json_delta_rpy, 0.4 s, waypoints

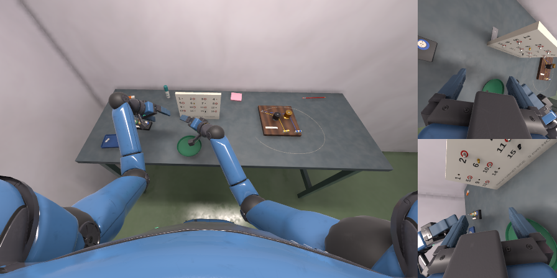R 621 120 126, 64 61 -47, 0 -61 -79, 94. L 640 272 154, 40 -43 -81, 0 -88 47, 94. Camera 101 2 759, 55 2 -83, 3 -100 0

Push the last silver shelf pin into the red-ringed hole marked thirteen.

{"done": true}
